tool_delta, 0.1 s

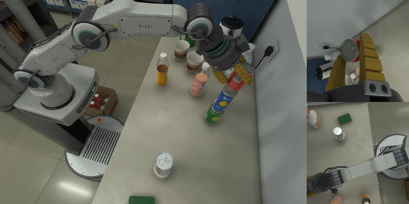R 276 396 343, 69 72 -6, -43 34 -84, 66. Camera 724, 0 85 53, 100 1 0

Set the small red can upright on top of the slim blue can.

R493504506500501500490
